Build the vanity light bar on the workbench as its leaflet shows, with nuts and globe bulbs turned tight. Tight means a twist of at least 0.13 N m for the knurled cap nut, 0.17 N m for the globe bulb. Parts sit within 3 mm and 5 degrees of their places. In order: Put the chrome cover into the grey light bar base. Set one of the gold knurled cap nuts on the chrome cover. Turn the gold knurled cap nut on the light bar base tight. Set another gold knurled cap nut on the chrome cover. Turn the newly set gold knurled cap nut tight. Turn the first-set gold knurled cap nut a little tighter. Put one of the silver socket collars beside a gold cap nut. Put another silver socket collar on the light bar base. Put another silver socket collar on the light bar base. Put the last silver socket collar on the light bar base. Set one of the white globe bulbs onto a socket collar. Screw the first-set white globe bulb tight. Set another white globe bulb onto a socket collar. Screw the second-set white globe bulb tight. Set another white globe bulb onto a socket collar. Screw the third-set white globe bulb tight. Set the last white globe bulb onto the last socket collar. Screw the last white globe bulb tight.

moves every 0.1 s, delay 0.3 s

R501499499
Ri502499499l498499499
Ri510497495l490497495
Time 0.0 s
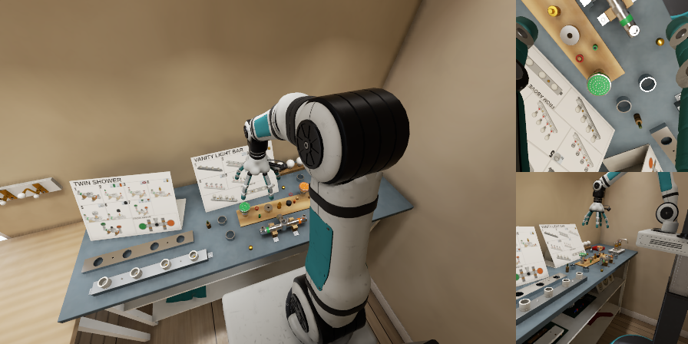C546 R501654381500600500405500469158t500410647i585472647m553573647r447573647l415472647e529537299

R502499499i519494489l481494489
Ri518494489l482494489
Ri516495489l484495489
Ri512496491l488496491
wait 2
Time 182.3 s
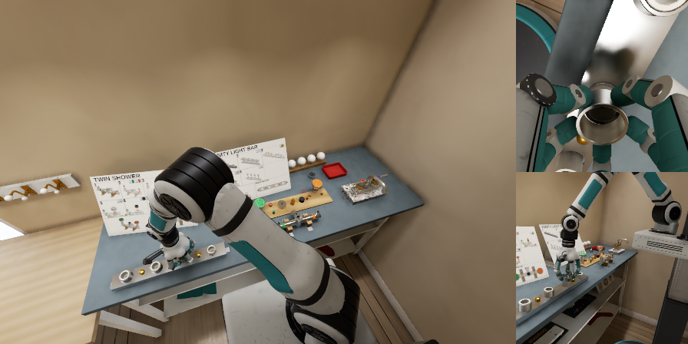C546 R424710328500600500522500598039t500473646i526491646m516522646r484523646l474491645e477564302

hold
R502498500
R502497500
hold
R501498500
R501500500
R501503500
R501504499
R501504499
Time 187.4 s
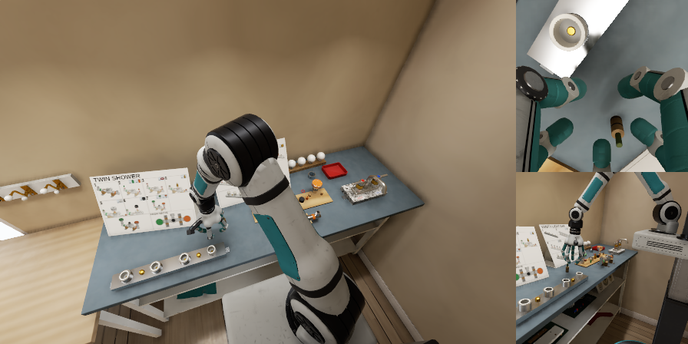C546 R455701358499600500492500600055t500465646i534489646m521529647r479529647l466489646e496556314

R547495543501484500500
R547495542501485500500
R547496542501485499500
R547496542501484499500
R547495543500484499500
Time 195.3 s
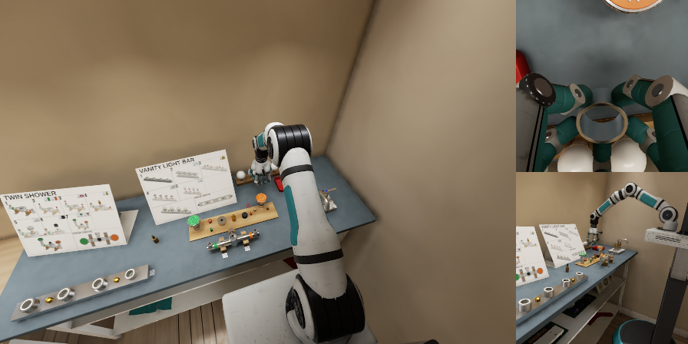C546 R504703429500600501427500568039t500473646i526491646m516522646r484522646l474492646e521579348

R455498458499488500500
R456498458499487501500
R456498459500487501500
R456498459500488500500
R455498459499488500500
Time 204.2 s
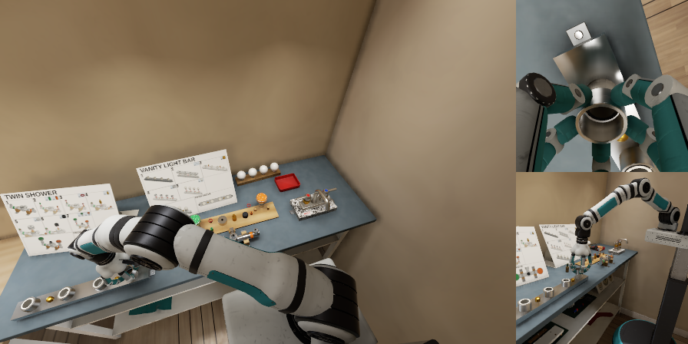C546 R374710313500600500413500450039t500472646i526491646m516522646r483522646l474491646e458591293

R503499500
R503499500
R503498498
hold
R501499499
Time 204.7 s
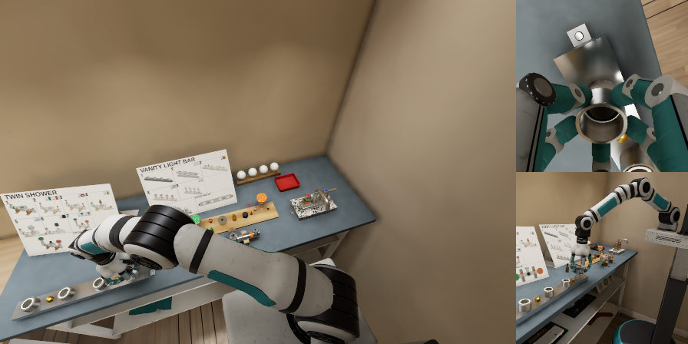C546 R375710314500600500413500450039t500472646i526491646m516522646r483522646l474491646e458590293

R501500500
R501500500t499512495m493490495l515503493
R501501500
hold
R501501499
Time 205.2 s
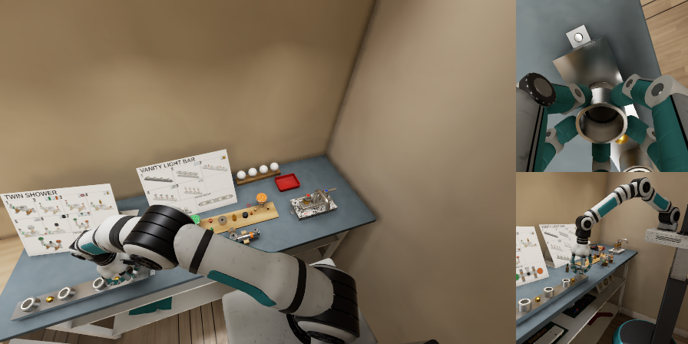C546 R375710313500600500413500450039t500472646i526491646m516522646r483522646l474491646e458590293

R501501499
R502502499
R502501500
R502501500
R501501499
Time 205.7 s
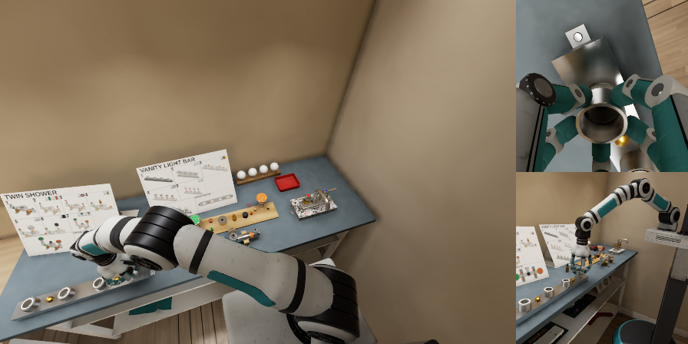C546 R375711313500600500413500450039t500472646i526491646m516522646r483522646l474491646e458591293

R501501499499500500500
R501501499
R502501500
R502501499
R501501499
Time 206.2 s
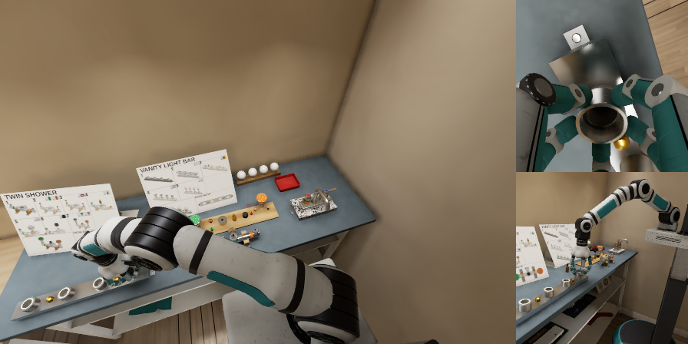C546 R375713313500600499413500450039t500473646i526491646m516522646r483522646l474491646e457592293

R501501499
hold
R502501500
R502501500
R501501499
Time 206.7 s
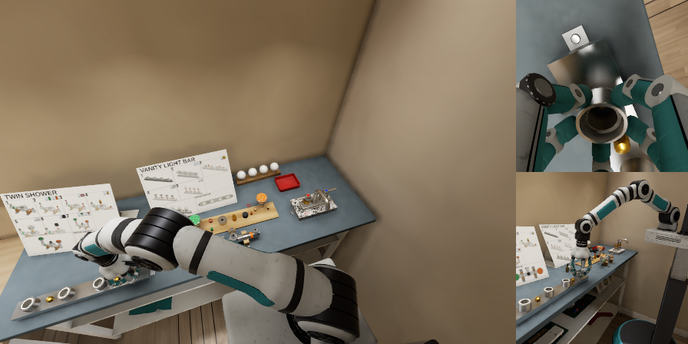C546 R375714313500600499413500450039t500473646i526491646m516522646r483522646l474491646e457593293

R501501499
R502501499
R502501500
R501501500
R501501499
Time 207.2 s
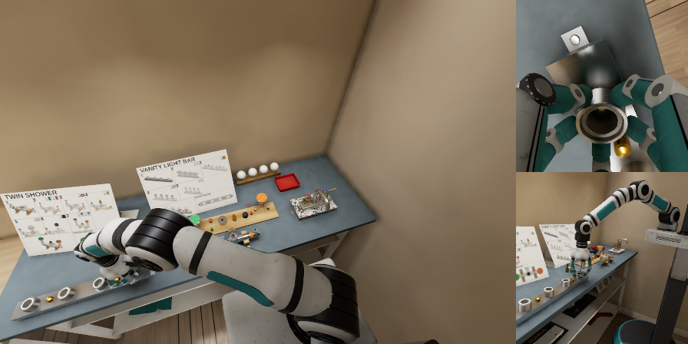C546 R375715313500600499413500450039t500473646i526491646m516522646r483522646l474491646e457594293

R501501499
R501501499
R501501499
R502502499500500501500
hold
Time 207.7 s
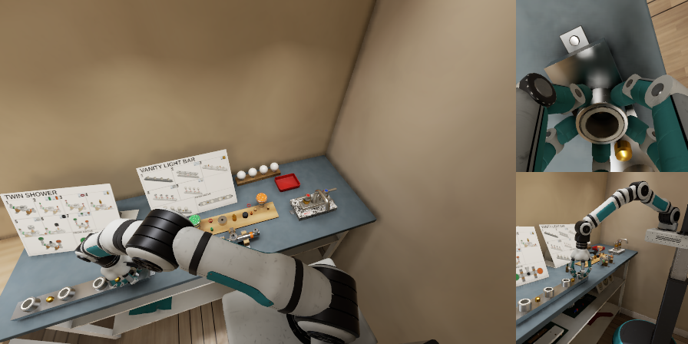C546 R375716313500600499413500450039t500472646i526491646m516522646r483522646l474491646e456595293

hold
hold
hold
R502501500
hold
hold
hold
hold
R501499500
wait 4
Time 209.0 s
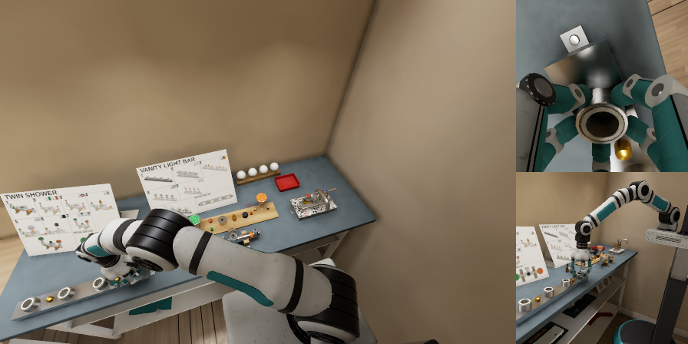C546 R374716313499600499413499450039t500472646i526491646m516522646r484522646l474491645e456595293

Rt499511494i489503495m494490495r506490495l514502494
Rt500505498i495502498m497495498r503495498l507501498
Rt500500501i499500500m499500500r500499500l500501500
R502498499t500499500i501500500m500501500r499500500l499500500
Rr499501500
Rt500499499m501500499l500500499
Rt500499500i501499500m501501500r499501500l499499500
Rt500495500i505498500m504505500r497505500l495498500
Rt500491500i509497500m505508500r495508500l490497500
Rm505507500
Rl495499501
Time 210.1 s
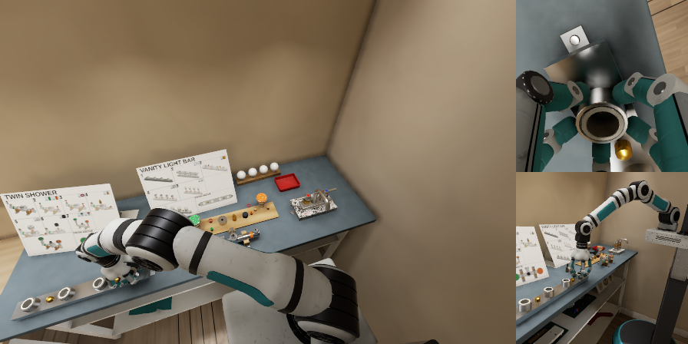C546 R375716313499600499413499450044t500470646i528490646m518524646r482524647l472490646e457594293

hold
R501499500r499501500
R501498500
R501497499
R501488499
R502477499
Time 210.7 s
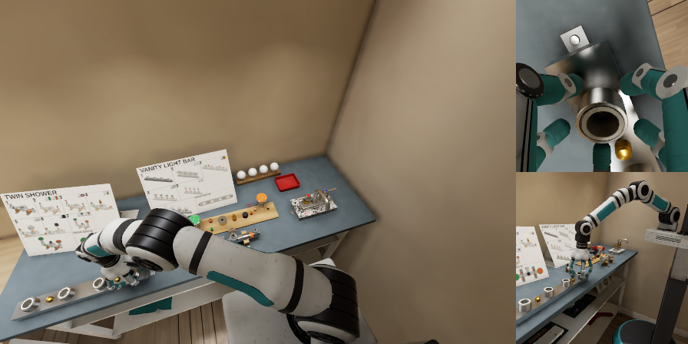C546 R375716313499600499413499450062t500461646i537487646m523531646r477531647l463488647e457594293

R511467505
R525463513
R540470521
R551485527500501500500
R555495530501505500500
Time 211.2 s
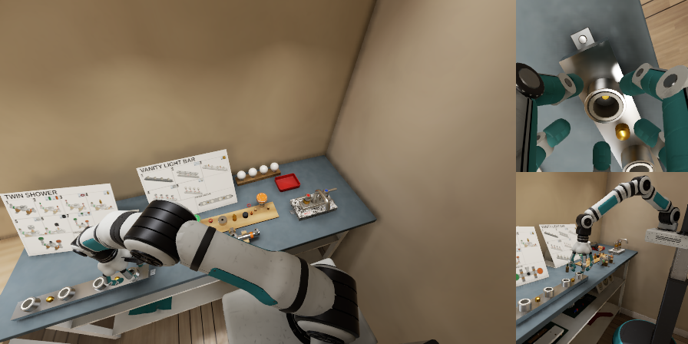C546 R378706315499600500413499450062t500461646i537487646m523532646r477532647l463488647e459587293

R555497531502509501500
R554497532503512502500
R554498535503513502500
R552498538502513502500
R549498540502512502500
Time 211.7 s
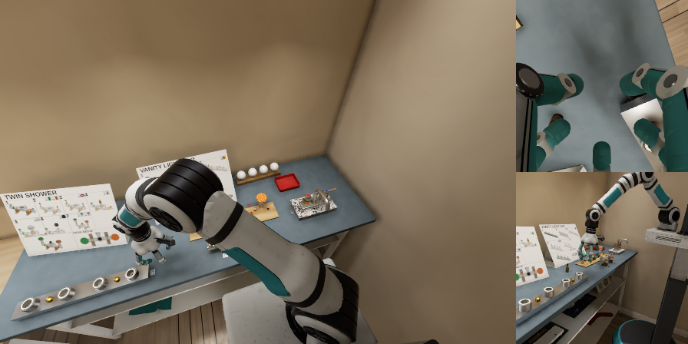C546 R404699331497600501409498458062t500461646i537487646m523532646r477532647l463488647e473568300

R547498541503512502500
R547498542503513502500
R546497544502513502500
R545497545502512503500
R545498545503512503500
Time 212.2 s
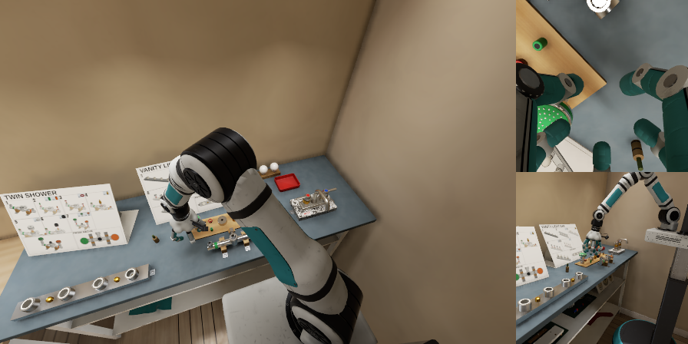C546 R431699353493600507402494481062t500461646i537487646m523532646r477532647l463488647e487559308

R544498545503513503500
R544498545502513503500
R543498546502512503500
R543498547502512503500
R542497547502513504500
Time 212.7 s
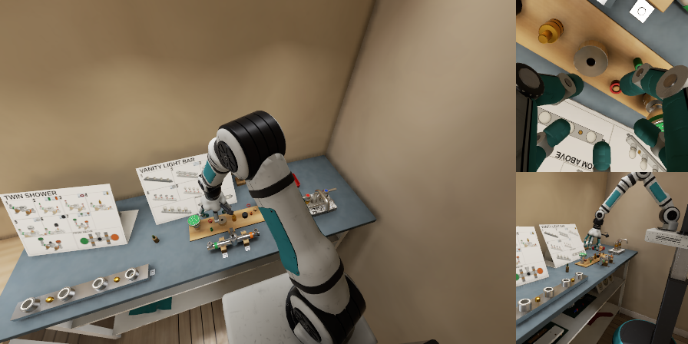C546 R454698378489599512401489505062t500461646i537487646m523532646r477532647l463488647e499557319

R542497547502513504500
R542498547502512504500
R542498547501512504500
R542498548501512504500
R542498548502512504500
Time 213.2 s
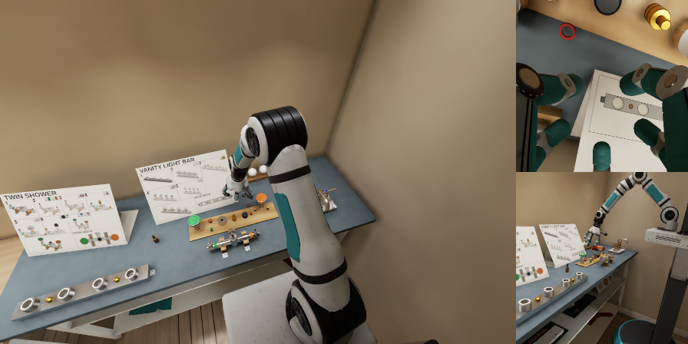C546 R477698404486597518406481527062t500461646i537487646m523532646r477532647l463488647e511559330

R542498547502512505500
R542497547501513505500
R542497547501512505500
R541498547501512505500
R541498547501512505500
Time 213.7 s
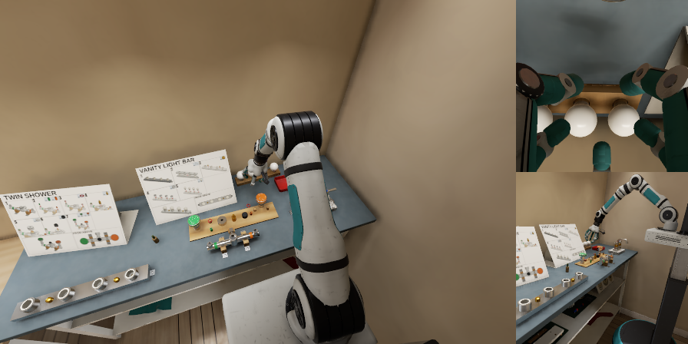C546 R499697431482596523416473548062t500461646i537487646m523532646r477532647l463488647e523567341

R539499544501512505500
R535500539501512505500
R526504530501510504500
R517510519501506503500
R509509509501503501500
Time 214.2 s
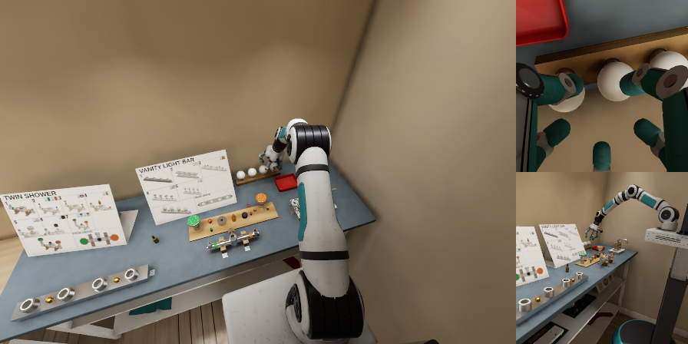C546 R520697456479594528432465565062t500461646i537487646m523532646r477532647l463488647e535582351

R503503503
hold
hold
hold
hold
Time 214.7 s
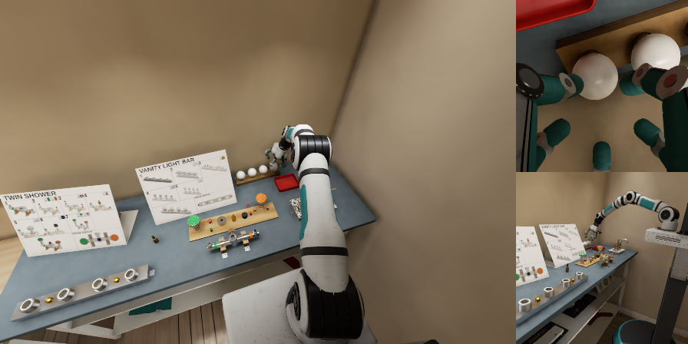C546 R527700464478593530439463570062t500461646i537487646m523532646r477532647l463488647e539593355

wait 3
R499508498
R498517498
R499524499
R500525499
R500521498
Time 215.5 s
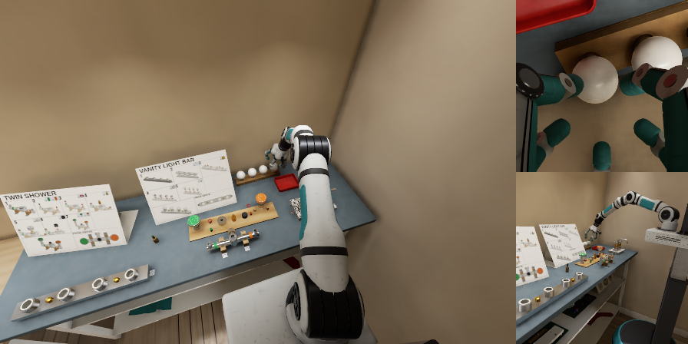C546 R526703464478593530439463570062t500461646i537487646m523532646r477532647l463488647e539594356

R500514499
hold
R500501498
hold
hold
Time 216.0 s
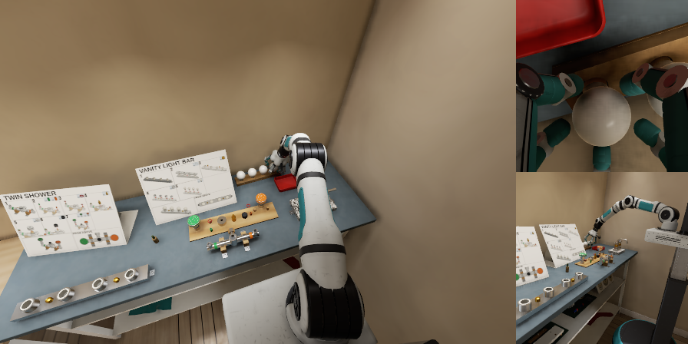C546 R526714464478593530439463570062t500461646i537487646m523532646r477532647l463488647e539602358

R501499499t500501500i499501500m499499500r501499500l502501500
Rt500504500i496502500m497496500r503496500l505502500
Rt500507500i493503500m495494500
Rt500504500i496502500m497496500r503496500l505501500
Rt500504500i496502500m497496500r503496500l505501500
Rt500504500i496501500m498497500r503496500
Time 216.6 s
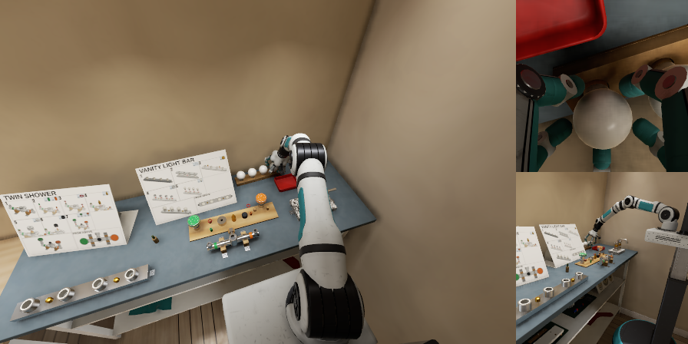C546 R526714464478593530439463570057t500463646i535488646m522529646r478530647l466489647e539602358

Rt500501500i497501499m498498499r502498499l503501499
Rt500504498i492502497m495493496r504494497l508503496
Rt500508496i487504494m492488493r507490494l514505493
R500499499t500509496i486505494m492488494r508490495l514505494
R500497499r507491496
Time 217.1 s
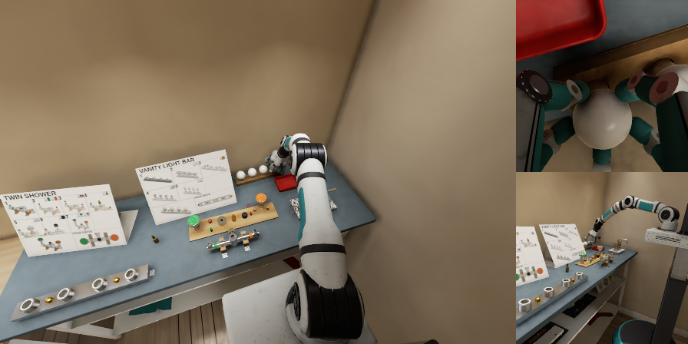C546 R526714464478593530439463570047t500468646i530490646m519526647r482525646l470490647e539602358

R500487499
R500474498
R498458497l513504495
R495447493
R483451482
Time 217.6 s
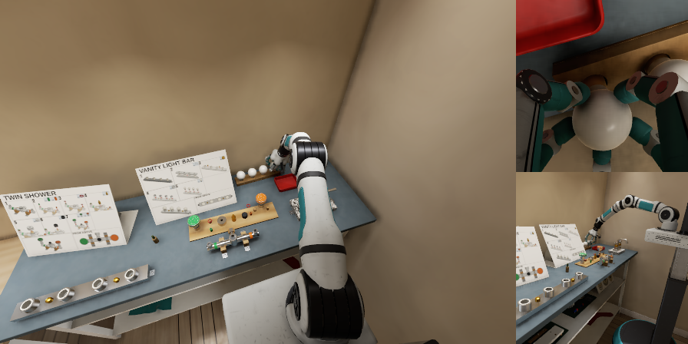C546 R526710464478593530439463570044t500469645i529490646m518525646r483524645l471491646e539601357

R469463469
R460480460500497500500
R456492456500494500500
R456498455499493501500
R456498455499493501500
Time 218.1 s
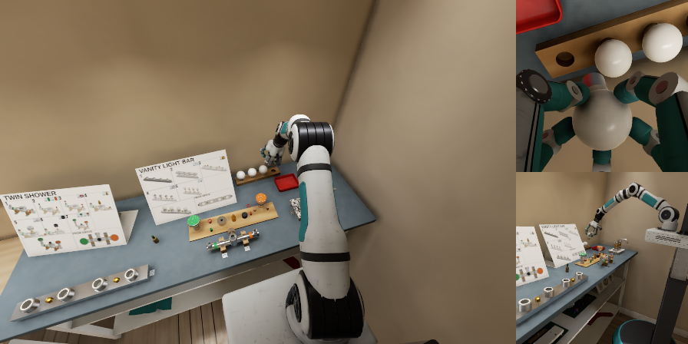C546 R516688455478593531439462569044t500469645i529490646m518525646r483524645l471490646e535579349

R456499455499493500500
R456499455500492500500
R456499455500493500500
R456498455499493500500
R456498455499492501500
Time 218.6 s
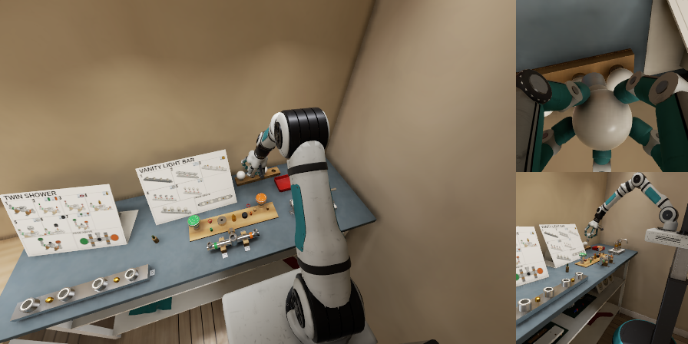C546 R492687430474593527430463561044t500469645i529490646m518525646r483524645l471490646e525564338

R457498455500492501500
R457498455500493500500
R456499455499493500500
R456499455499493501500
R457498455500493501500
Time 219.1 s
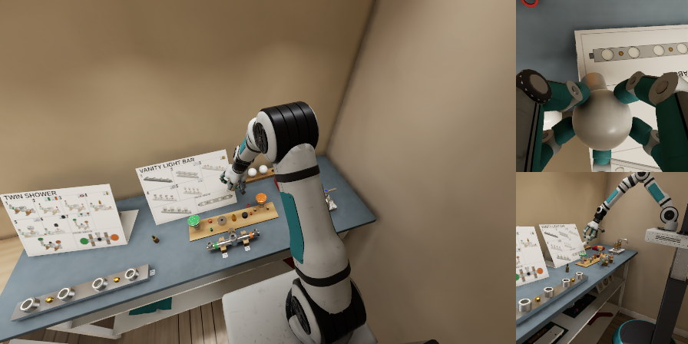C546 R467687406470593524422462551044t500469645i529490646m518525646r483524645l471490646e515556327

R457498456500492500500
R457498455499492500500
R456498455499493501500
R457498455500493501500
R457498456500493500500m494488495r506491496l513503495
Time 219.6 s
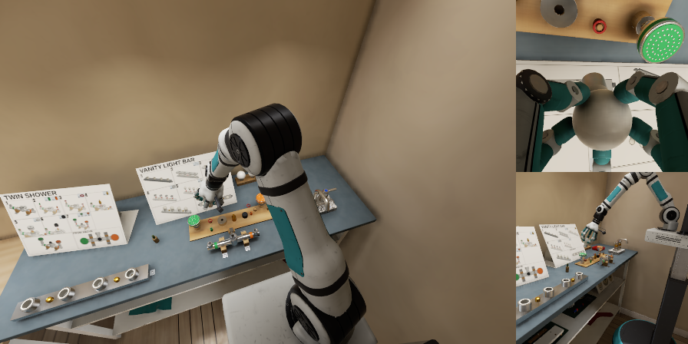C546 R443687382468593519416463540044t500469645i529490646m518525646r483524645l471490646e505552317

R456498456500493500500
R456498455500492501500
R457498455499492501500
R457497455499493501500
R457498455500493500500
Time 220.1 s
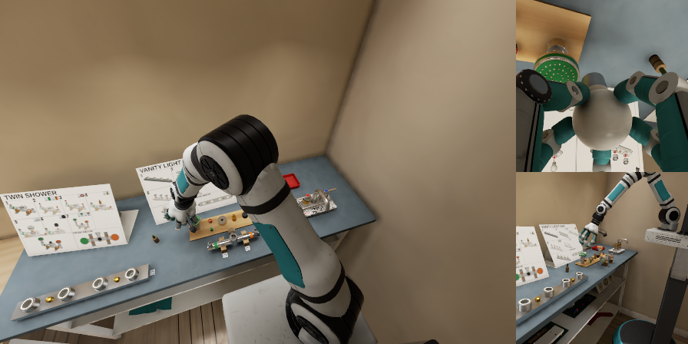C546 R418687357466593515412463528044t500469645i529490646m518525646r483524645l471490646e495552307

R456498455500493500500
R456498455500493501500
R457499456499492501500
R459503457499492501500
R466513464500493501500
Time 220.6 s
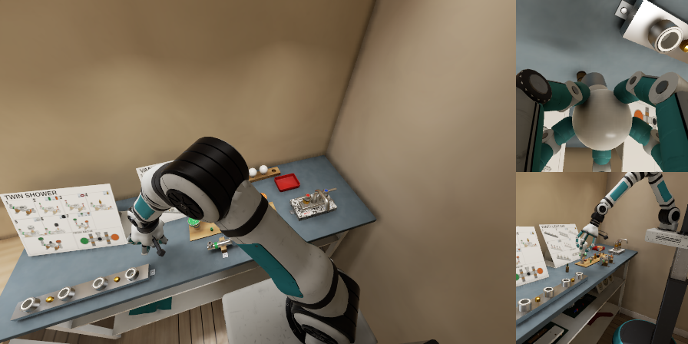C546 R394686333464593510408463516044t500469645i529490646m518525646r483524645l471490646e484556298

R475523473500493501500
R487526485500495501500
R496523495500497501500
R500513499
hold
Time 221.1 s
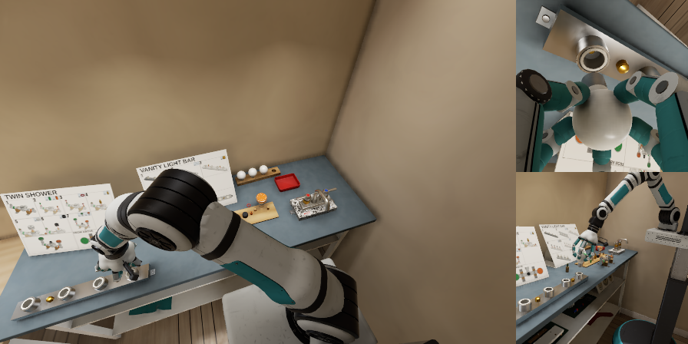C546 R375694314463593505407463504044t500469645i529490646m518525646r483524645l471490646e473565291

Ri487506494r505492496l513503495
hold
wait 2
R503499500
hold
hold
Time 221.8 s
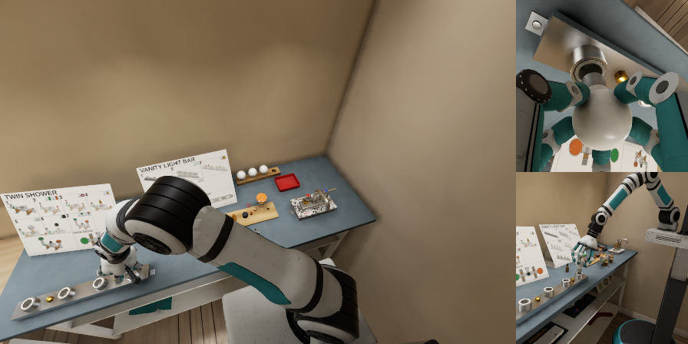C546 R374699313462593504407462503044t500469645i529491646m518525646r482523645l471490646e469569291

hold
R502500499
R502501499
R501503499
R501504499
R502504499
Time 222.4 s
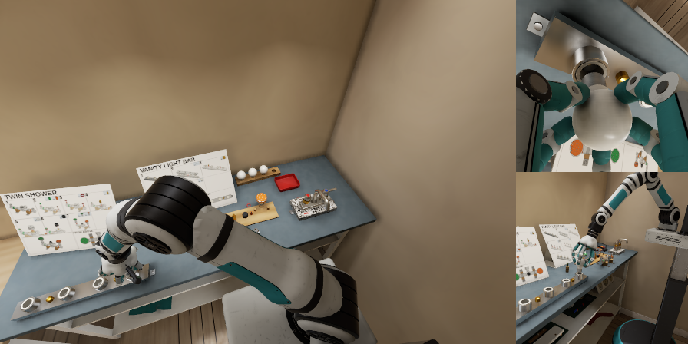C546 R375699313462593504407462503044t500469645i529491646m518525646r482523645l471490646e469569292

R502504499
R501504500
R501504500
R501504499
R502504499i486505494r506493497
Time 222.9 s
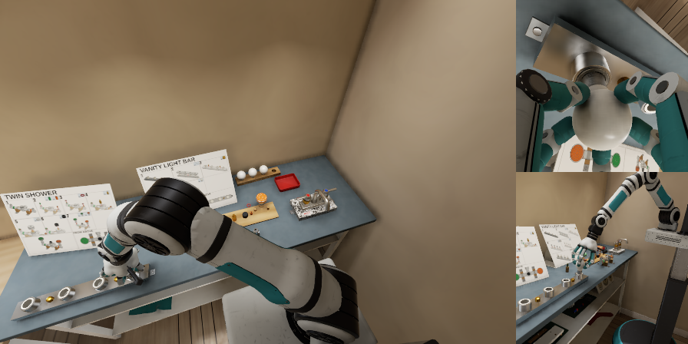C546 R375702313462593504407462503044t500469645i529491646m518525646r482523645l471490646e468571292

R502503499
R501499499
hold
hold
hold
hold
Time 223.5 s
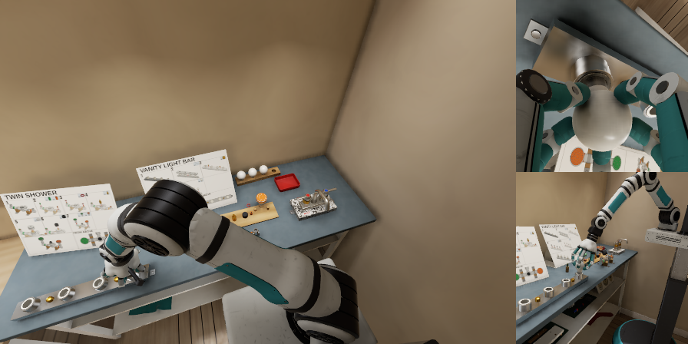C546 R375704313462593504407462503045t500470645i529491645m518525646r482524646l471490646e467572292

hold
R502499499500499500500t500506498i490503496m496491497r505494498l509502497
R502499499501498499500t500502499i497501499m499497499r501498499l503501499
R501499499502495499500t500499500i501500500m501500500r500501500l499500500
R501499499503491498500m501500500
R501499500506482497500t500499500m501500500r500501500
R501499500510473495500t500499500i501499500m501501500l500500499
R501498500512466494500t500497500i503498500m502503500r499503500l497499500
